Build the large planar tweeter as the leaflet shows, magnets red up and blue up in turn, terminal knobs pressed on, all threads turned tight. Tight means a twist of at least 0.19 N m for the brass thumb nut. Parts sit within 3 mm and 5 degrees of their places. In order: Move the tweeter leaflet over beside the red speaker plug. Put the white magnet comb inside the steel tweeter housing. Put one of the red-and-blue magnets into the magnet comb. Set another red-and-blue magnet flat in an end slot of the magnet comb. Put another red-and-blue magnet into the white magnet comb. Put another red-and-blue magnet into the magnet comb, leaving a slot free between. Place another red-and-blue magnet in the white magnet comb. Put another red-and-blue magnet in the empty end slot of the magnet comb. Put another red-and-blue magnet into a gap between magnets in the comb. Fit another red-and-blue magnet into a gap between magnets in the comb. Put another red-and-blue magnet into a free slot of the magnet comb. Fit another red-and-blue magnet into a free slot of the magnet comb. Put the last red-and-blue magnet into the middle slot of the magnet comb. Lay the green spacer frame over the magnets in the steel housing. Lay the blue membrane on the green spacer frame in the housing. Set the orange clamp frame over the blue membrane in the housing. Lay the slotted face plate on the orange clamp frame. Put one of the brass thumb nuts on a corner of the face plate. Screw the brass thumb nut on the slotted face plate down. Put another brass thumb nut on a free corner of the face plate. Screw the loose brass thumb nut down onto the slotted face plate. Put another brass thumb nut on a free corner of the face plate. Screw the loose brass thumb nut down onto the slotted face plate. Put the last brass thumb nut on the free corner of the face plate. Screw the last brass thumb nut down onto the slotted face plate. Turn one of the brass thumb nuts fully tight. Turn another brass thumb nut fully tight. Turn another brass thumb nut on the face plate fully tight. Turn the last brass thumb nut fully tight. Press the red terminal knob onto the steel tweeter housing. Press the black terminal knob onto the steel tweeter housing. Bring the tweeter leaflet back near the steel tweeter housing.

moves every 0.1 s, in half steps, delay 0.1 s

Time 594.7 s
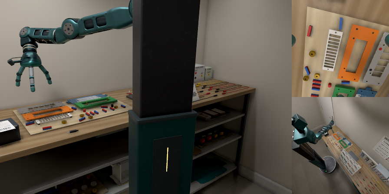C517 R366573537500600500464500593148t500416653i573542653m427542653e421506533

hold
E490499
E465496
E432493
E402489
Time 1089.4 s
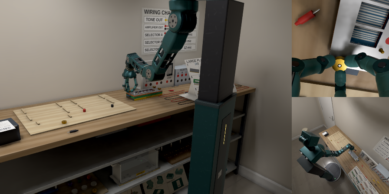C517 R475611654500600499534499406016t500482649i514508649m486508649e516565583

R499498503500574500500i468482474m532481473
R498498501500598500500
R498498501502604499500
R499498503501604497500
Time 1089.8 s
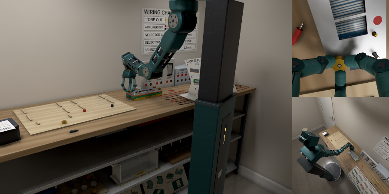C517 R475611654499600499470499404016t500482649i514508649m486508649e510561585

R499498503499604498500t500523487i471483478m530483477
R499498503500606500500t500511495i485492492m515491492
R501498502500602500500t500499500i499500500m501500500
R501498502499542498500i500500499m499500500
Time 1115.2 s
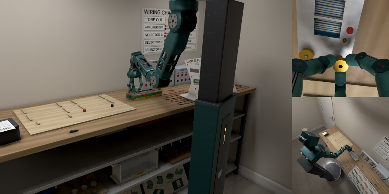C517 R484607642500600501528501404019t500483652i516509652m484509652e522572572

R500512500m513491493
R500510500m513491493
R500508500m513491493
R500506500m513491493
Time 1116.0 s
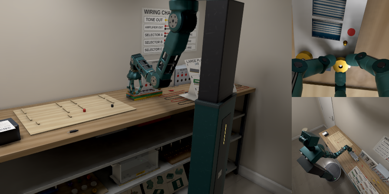C517 R484610642500600501528500404019t500483652i516509652m484509652e523573572

Rm513491493
R500502500500510500500t500512495i485491492m516489491
R499504498500546500500t500517491i478487486m522485485
R499506498500582500500t500518491i478487486m523485485
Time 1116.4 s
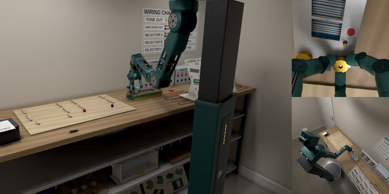C517 R484610642499600500521500402018t500483652i516509652m485509652e522572572

R499506498499600498500t500517491m522485485
R499504498499602498500i479487487m522486486
R499504498499602498500m522486486
R499504498499602498500t500512494i485491492m516489491
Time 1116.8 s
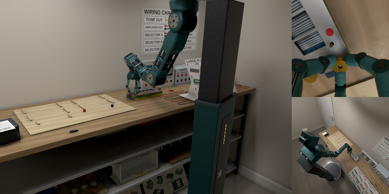C517 R484610642499600500450500413018t500483651i515509651m485509651e514568577

R497504499499602498500t500504499i495497498m505497498
R497504499499582498500t500499500i501500500m499500500
R500500500500508500500t500499500
R500496500500434500500t500498500i501501500m499501500
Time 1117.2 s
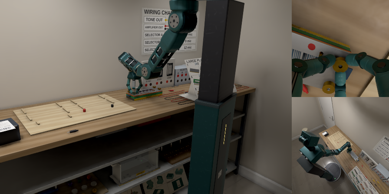C517 R484610642500600500410500457020t500482652i516509652m484509652e509562583

R499496498500402500500t500498500i501501500m498501500
R499498498500396500500t500498499i502501499
R502500499502396499500
R503500501502396499500t500503501i498499501m502499501
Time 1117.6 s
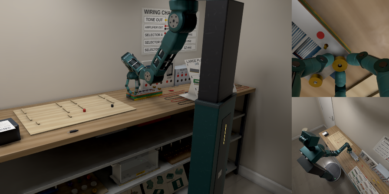C517 R484610642500600499460499408025t500479652i518510651m482510652e517570575

R501500502500396500500t500503501i498499501m503498500
R500500500501416502500t500498501
R502502499501492502500t500503498i497498498m504498498
R502502499500566500500t500511495i487492493m514492493
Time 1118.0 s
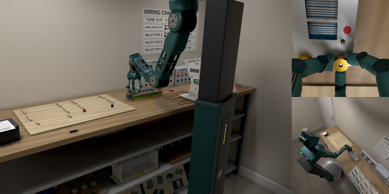C517 R484610642500600500522500402023t500479653i517510652m483510652e522573572

R500504500500598500500t500520490i478487486m523487485
R500504500500604500500t500528484i470482477m532481475
R500502500499606498500
R500502500499606498500t500519490i478487486m523487485
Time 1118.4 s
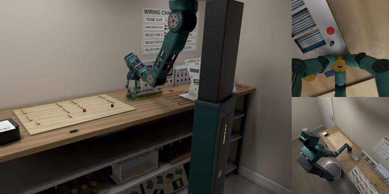C517 R484610642499600500453500412017t500482651i515508651m486508651e514568577

R502502499500604500500t500505498i493496497m507496497
R502500499500584500500t500499500i501500500m499500500
R502498499499508498500t500498500m499501500
R500498500499434498500t500498500i501501500m499501500
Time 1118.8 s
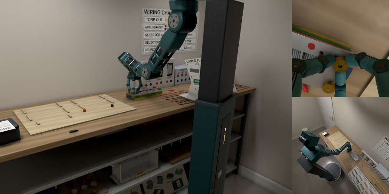C517 R484610642500600501409500458021t500481652i516509651m484509652e509562582

R501496497500400500500t500498500i501501500m499501500
R502496499500396500500
R501498502501396502500
R498500501501396502500t500502500i499500501m502499500
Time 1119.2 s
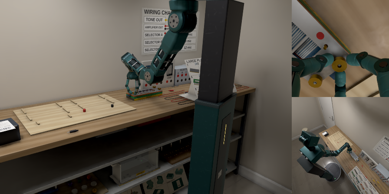C517 R484610642500600499460500408025t500479652i517510651m482510652e517570575

R500500500500396500500t500504500i498499501
R501500502501416502500t500504501
R501502502501492502500t500506498i491495496m508495496
R502504499500566500500t500517490i477487485m523487485
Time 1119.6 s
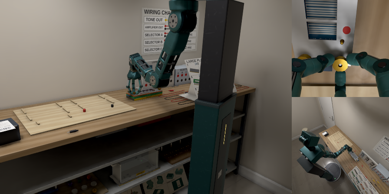C517 R484610642500600500522500402021t500481653i517510653m483510652e522572572

R499504498500598500500t500525484i469482476m532481475
R499504498500604500500t500519489i477487484m526485482
R497502499500606500500t500521487i473485480m530483478
R497502499499606498500t500516491i479488486m524486485
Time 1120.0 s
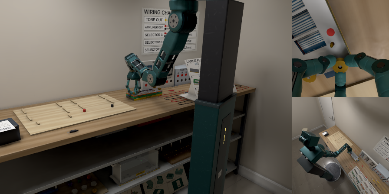C517 R484611642499600500453499412017t500483651i514508651m485509651e515568577

R497502499499606498500t500505498i493496497m508496497
R497500499501584497500t500499500i501500500m499500500
R498498501501510497500t500499500
R498498501499436498500t500499500i501501500m499501500
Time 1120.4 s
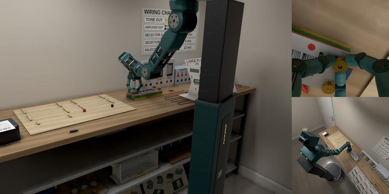C517 R484610642500600501410500457020t500482651i515509651m484509652e509562583

R499496498498402501500t500499500m499501500
R501498497500394500500
R502500499500394500500t500500499
R501500502500396500500t500498501i502501501m501499501
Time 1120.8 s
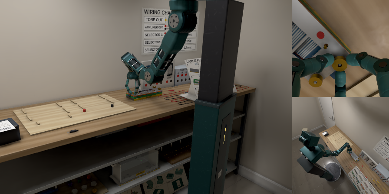C517 R484610642500600500460500408024t500479652i517510651m483510651e517570575

R501500502501398502500t500505498i493496497m507496497
R500500500503416501500t500518492i478487487m522487487
R502502499501492502500t500528483i466480473m533481473
R501502502500566500500t500528482i465480470m534481471
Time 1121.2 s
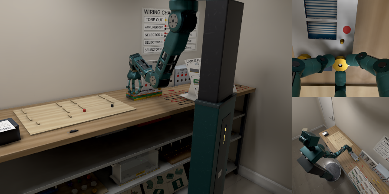C517 R484610642500600500522500403018t500482651i515509651m486508651e522573572

R501502502500600500500i466481471m533481472
R501504502500606500500i467481472m532481473
R501504502499606498500
R501502502499604498500t500520489i475485483m524486483
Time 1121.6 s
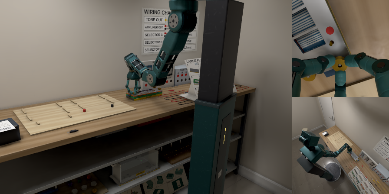C517 R484610642499600500452500412016t500482650i514508650m487508650e514568577

R501502502499604498500t500506497i492495496m508495496
R503502501499584498500t500499500i501500500m499500500
R503500501499508498500t500499500
R502498499497434499500
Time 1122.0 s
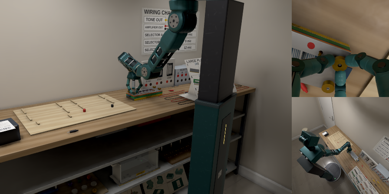C517 R484610642500600501410500457020t500481651i516509651m485509651e509562582

R503498498500402500500
R502498499500396500500
R500498500500396500500
R500500500500396500500t500503499i495497498m505497498
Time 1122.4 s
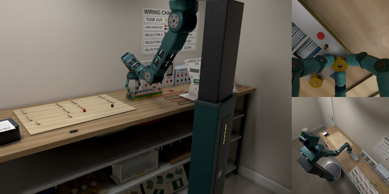C517 R484610642500600500451500413022t500480651i516509651m484509651e515568576

R502502499501396502500t500515493i480488488m520488488
R501500502501416502500t500525485i468481475m532482475
R501500502501490502500t500527483i466480471m533481472
R499498503501564502500t500527483i467481472m532481473
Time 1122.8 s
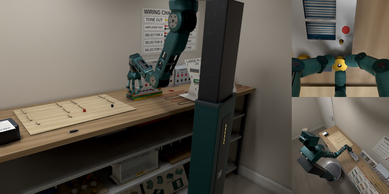C517 R484610642501600500522500402017t500482650i514508650m486508650e522572572

R499498503501600502500i468481473
R499498503500606500500
R499498503500606500500
R501498502500606500500t500520489i476486483m524486483
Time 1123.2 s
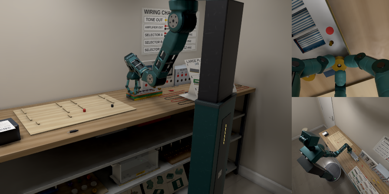C517 R484610642500600500453500412016t500482650i514508650m487508650e514568577

R501498502500606500500t500506497i492495496m508496496
R501498502499586498500t500499500i501500500m499500500
R503498501499510498500
R503500501500436500500
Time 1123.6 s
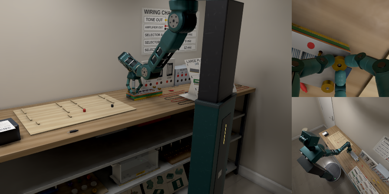C517 R484610642500600500410500457020t500480650i516509651m485509651e509562582

R502500499500404500500
R502500499500396500500
R500500500500394500500i497498499m502499499
R500500500500396500500t500502500i495497498m505497498
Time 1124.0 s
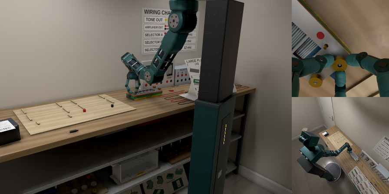C517 R484610642500600500460500408022t500480650i516509651m484509651e517570575

R502500499500396500500t500514494i480489489m520489489
R501500502501406502500t500525486i468482475m532482476
R501500502502444503500t500527483i466481471m533481472
R501498504501482502500i467481472m532482473
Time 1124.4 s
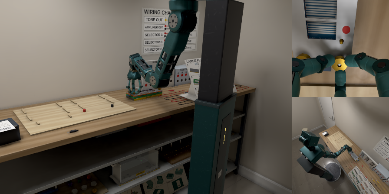C517 R484610642501600500529500404017t500481650i514508650m487508650e523573572

Ri468481473m531482474
hold
R500500500500500500500
hold
